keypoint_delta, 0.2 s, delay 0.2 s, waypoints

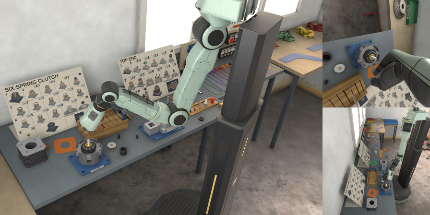R -245 995 1241, -18 69 70, -53 53 -66, 3, tips 19 41 149, 21 72 150, 8 53 90, -14 49 80. Base. Camera 1178, 4 58 82, 100 -8 0

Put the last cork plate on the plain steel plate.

R510479600482539452481522458t500500500i500500500m500500499r500500500 B501500500
